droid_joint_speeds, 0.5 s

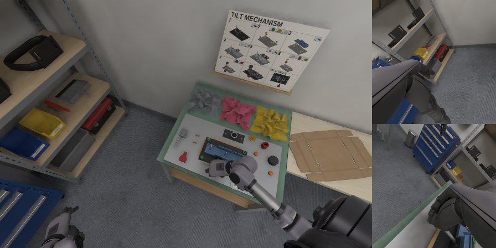R joints -29 15 115 38 -57 -53, 282 -270 809, 5 -8 -100, 65 76 -3, 2, tips 15 37 124, 20 46 120, 5 62 126, -12 43 56, -28 40 51. L joints -5 14 106 11 -63 4, 456 339 889, 0 0 -100, -100 0 0, 96, tips 15 12 123, 26 -105 124, 5 -106 125, -16 -106 122, -40 -102 103. Torso joints 571. Base. Head -36 60. Camera 214 -39 1668, 41 -29 -87, -58 -81 0

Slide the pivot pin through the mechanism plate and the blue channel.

[0.02, 0.03, -0.02, -0.01, 0.02, 0.08, 1.00, 0.000, -0.010, 0.005, 0.000, 0.006, 0.002, 0.000, 0.006, 0.004, 0.000, 0.000, 0.000, 0.000, 0.000, 0.000, 0.00, 0.00, 0.00, 0.00, 0.00, 0.00, 0.00, 0.000, 0.000, 0.000, 0.000, 0.000, 0.000, 0.000, 0.000, 0.000, 0.000, 0.000, 0.000, 0.000, 0.000, 0.000, 0.000, 0.000, 0.000, 0.000, 0.00, 0.00]
